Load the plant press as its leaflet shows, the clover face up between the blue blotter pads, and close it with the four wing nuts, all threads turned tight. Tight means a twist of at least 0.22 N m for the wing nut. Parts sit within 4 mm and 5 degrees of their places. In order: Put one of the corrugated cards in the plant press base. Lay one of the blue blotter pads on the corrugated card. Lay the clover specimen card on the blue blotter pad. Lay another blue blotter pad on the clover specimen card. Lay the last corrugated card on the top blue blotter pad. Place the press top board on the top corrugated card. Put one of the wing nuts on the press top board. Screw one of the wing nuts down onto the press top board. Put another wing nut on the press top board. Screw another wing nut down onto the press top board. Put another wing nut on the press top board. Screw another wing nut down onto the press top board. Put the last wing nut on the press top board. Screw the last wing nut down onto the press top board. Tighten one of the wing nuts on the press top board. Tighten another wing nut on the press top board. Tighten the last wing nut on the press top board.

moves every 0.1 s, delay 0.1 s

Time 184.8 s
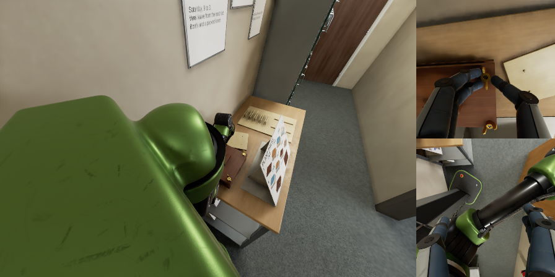C547 R572550195501600500587499451126t500425646i512574647m488574647e628569187 L527667401491600500568506573016t500519645i512483647m488488646e498654317 E566546

L501499484502500502500
L499499480m500496500
L494499479t500501500
L490499480
L486499483
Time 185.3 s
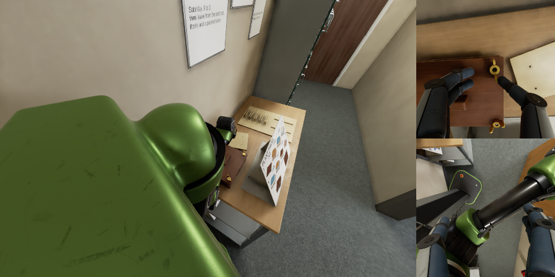C547 R572550195501600500587499451126t500425646i512574647m488574647e628569187 L527666395488599503568506574042t500530645i512471647m488471647e497656311 E566546

L482499487
L479499495
L478499501t500497500
L481499509t500496500
L484500514
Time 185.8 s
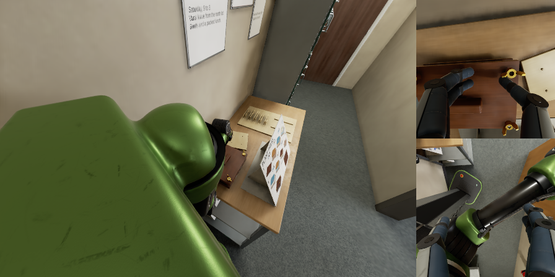C547 R572550195501600500587499451126t500425646i512574647m488574647e628569187 L520666391488599503568506573044t500532646i512471647m488471647e495658307 E566546

L490500519500500500500
L496500521
L504500520t500501500
L510500518
L515501512t500503500
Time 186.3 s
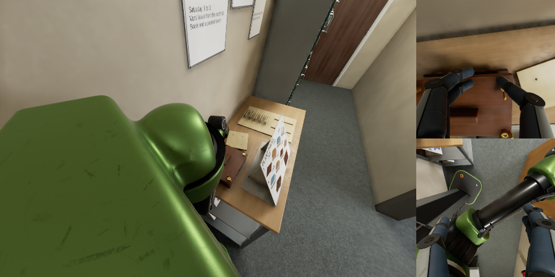C547 R572550195501600500587499451126t500425646i512574647m488574647e628569187 L517666398488599503568506573038t500526645i512471647m488471647e495656313 E566546

L519501507t500504500
L520500500t500505500
L519500494t500505500
L515499488t500504500
L511499484t500503501
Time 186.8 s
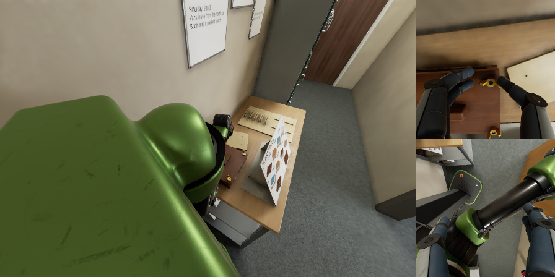C547 R572550195501600500587499451126t500425646i512574647m488574647e628569187 L524667401488599503568506573042t500530645i512471647m488471647e497655315 E566546

L506499481
L500499479
L493500480t500499500
L488499482t500497500
L483500487
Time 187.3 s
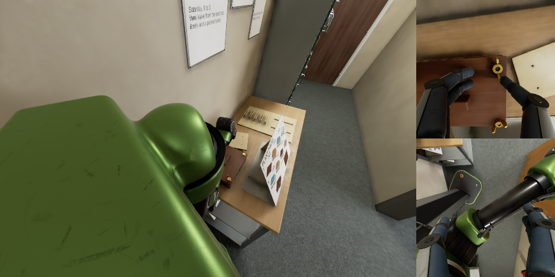C547 R572550195501600500587499451126t500425646i512574647m488574647e628569187 L526667394488599503568505573046t500534646i512471647m488471647e497657310 E566546

L480499493t500495499
L479499500
L479499506t500494499
L483499513t500495499
L487500518t500496499
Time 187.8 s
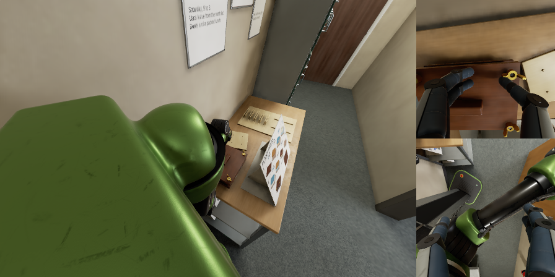C547 R572550195501600500587499451126t500425646i512574647m488574647e628569187 L519667391489599503568506573043t500531645i512471647m488471647e494658307 E566546

L495500521
L501500521
L509500518t500502501
L514500514t500503501
L518501508t500505502
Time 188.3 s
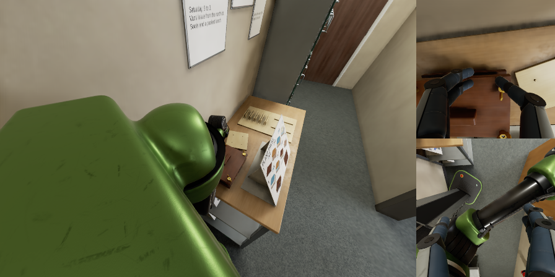C547 R572550195501600500587499451126t500425646i512574647m488574647e628569187 L517667399488599503568506573037t500525644i512471647m488471647e495656313 E566546

L519501502
L518501496t500506501
L517500490t500505501
L513499485
L508499481t500503500
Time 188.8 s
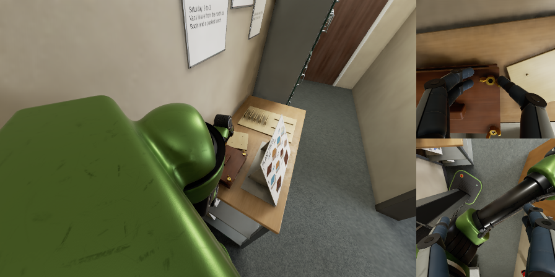C547 R572550195501600500587499451126t500425646i512574647m488574647e628569186 L525667400488599503568506574042t500530646i512471647m488471647e498655315 E566546

L501499480
L495499480t500499500
L490499482t500498500
L485499485t500496499
L481499491t500495499
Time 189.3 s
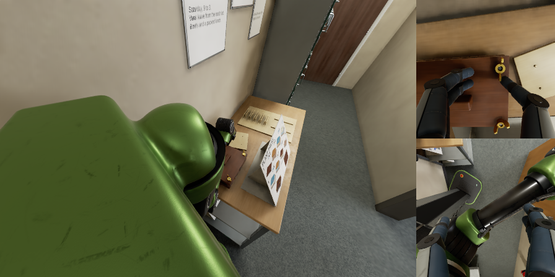C547 R572550195501600500587499451126t500425646i512574647m488574647e628569187 L525667393488599503568505573047t500535646i512471647m488471647e496657309 E566546

L478499497t500494499
L479499505
L481499511t500494499
L486499517
L492499520
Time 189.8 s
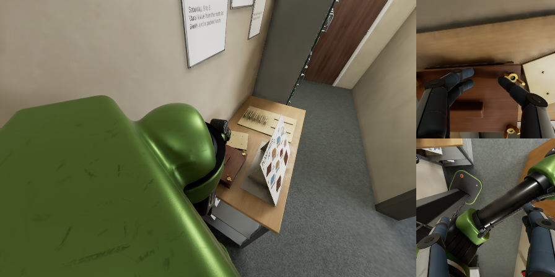C547 R572550195501600500587499451126t500425646i512574647m488574647e628569187 L518667392488599503568506573042t500530645i512471647m488471647e494658308 E566546

L500500521
L507501519t500502500
L513501515t500503501
L517501510t500505501
L519500504
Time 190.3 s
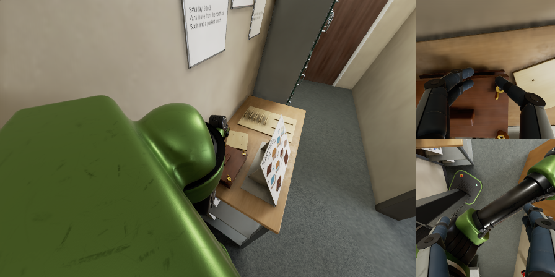C547 R572550195501600500587499451126t500425646i512574647m488574647e628569187 L518667400488599503568506573037t500525644i512471647m488471647e495656314 E566546

L519500498t500506501
L517500492t500506501
L514500486t500505501
L509499482
L504499480
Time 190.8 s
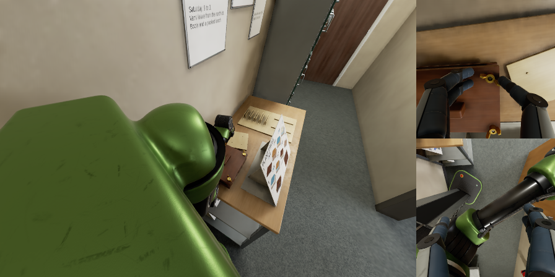C547 R572550195501600500587499451126t500425646i512574647m488574647e628569186 L525667399488599503568506573044t500532646i512471647m488471647e498655314 E566546

L497499480t500499500
L491499481t500498500
L486499484t500497500
L482499489t500496500
L479499496t500494499
